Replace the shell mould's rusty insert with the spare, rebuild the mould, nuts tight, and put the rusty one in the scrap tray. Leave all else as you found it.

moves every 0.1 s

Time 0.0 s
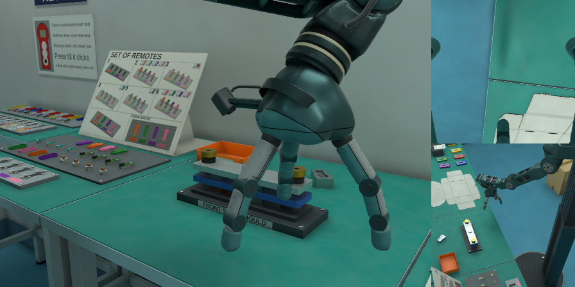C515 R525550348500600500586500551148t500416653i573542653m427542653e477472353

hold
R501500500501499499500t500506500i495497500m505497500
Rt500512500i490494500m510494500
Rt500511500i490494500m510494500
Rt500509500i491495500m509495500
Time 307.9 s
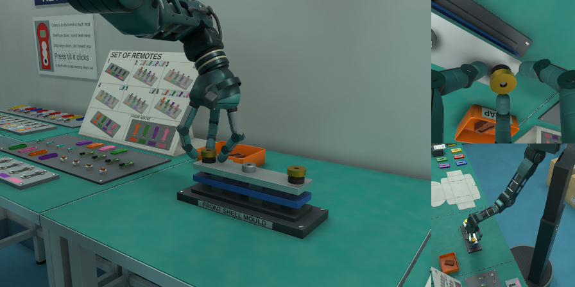C515 R500556439488599507414486548043t500470652i526515652m474515652e468484384

R500500501501446500500
R500500500500446499500
R500500500500446499500
R499501500501446500500
R500500500501450500500
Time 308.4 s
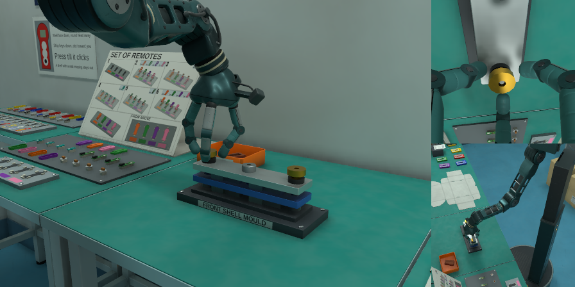C515 R499556439488599494413486453043t500470652i526515652m474515652e465490374

R501500500501468499500
hold
hold
hold
R499500500500501500500t500504500i496498500m504498500
R499500499499502500500t500509500m508496500
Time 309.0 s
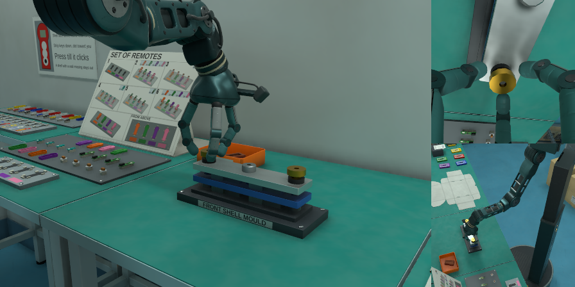C515 R500556439490599493422487438042t500471652i525515652m475515652e465491372

R500500499499503500500t500506500m503498500
R500500500500503500500t500504500i496498500m503498500
R500500500500504500500t500499500i496498500m503498500
R500500499500508500500
R500500499500526501500t500504498i496498498m504498498
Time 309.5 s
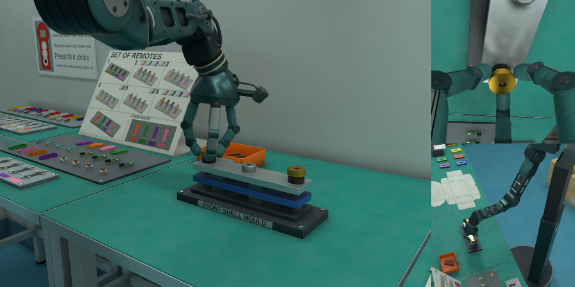C515 R499556439489599493417487445030t500475652i520511652m481511652e465491373

R500500499500544501500t500516494i483490491m517490491
R500500499500553500500t500523489i475486484m526485483
R500500499499555500500t500519492i482489489m522487487
R501499499499555500500t500522489i478488486m525485483
R501499499499555500500t500525486i475485482m529483479
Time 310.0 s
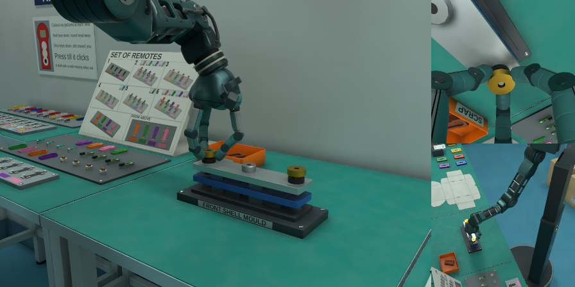C515 R499557439487599504404486523024t500478652i516509650m482510651e466486381

R501499499500555500500t500528484i471483478m532481475
R501499498500555501500t500531481i468482474m535480471
R500499498500555501500t500534478i465480469m538478466
R500499498499555501500
R500499497500555501500i465480469
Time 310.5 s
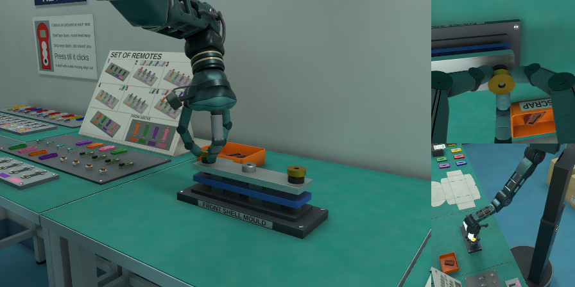C515 R499557439496599513468487594023t500479651i516509650m483510651e472478390

R500499497500556501500
R499499497500556501500
R499499497501556502500
R499499497501555502500
R499499497501556501500
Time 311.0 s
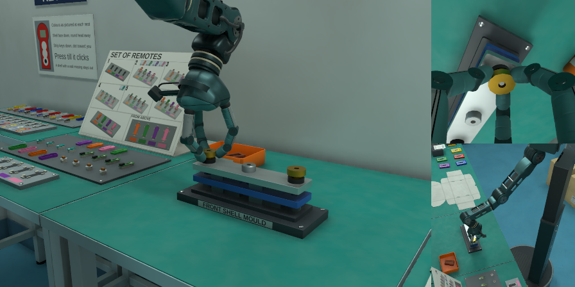C515 R500557439510599509570487570023t500479651i516509650m483510651e477476390

R498499498501556501500
R498499498501555501500
R498499498501545501500
R498499498501536501500
R498499499501532500500
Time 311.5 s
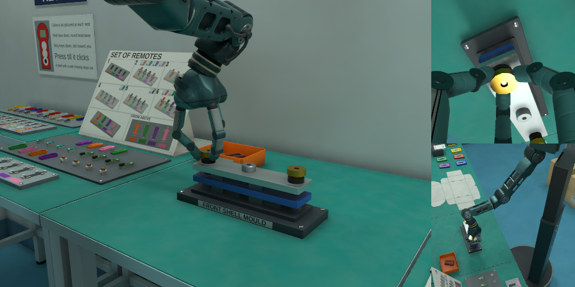C515 R499557438512599498599488494023t500481650i519511650m484509650e477482383

R500498501501531499500t500530481i461478468m536479469
R502498501501531500500
R503498501502532500500t500527483i459477467m536480469
R503498501502532500500i458477466m536480469
R503499500501532500500i459477466m538480468
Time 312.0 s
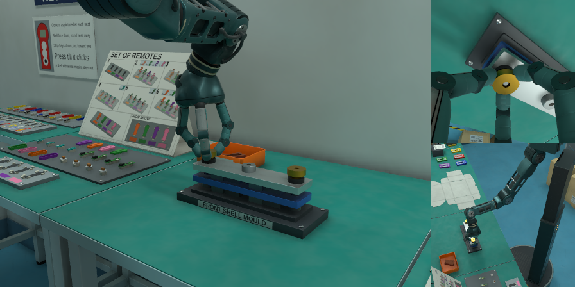C515 R499557439511599493582487445023t500483649i518511651m481511651e474486378

R501499497501532500500i460479466m540479466
R500500496501533500500i461479466m542478466
R500500499501532500500t500531481i461480466m540480465
R501501500500531499500i461480467m538481468
R502501500500531499500t500530481i459479466m536482469
